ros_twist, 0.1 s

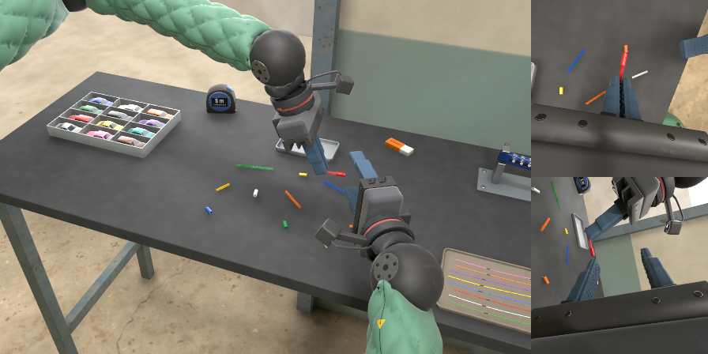R 795 12 169, 24 97 0, 1 0 100, 59. L 792 110 124, 30 -24 -92, -64 -77 -1, 3. Camera 415 -503 662, 32 72 -62, 91 -41 0

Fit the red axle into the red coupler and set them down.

right_twist: {linear: {x: -0.018, y: -0.058, z: 0.000}, angular: {x: 0.03, y: -0.01, z: -0.01}}
right_gripper: {position: 0.070}
left_twist: {linear: {x: 0.003, y: -0.018, z: -0.186}, angular: {x: -0.05, y: -0.01, z: 0.00}}
left_gripper: {position: 0.000}
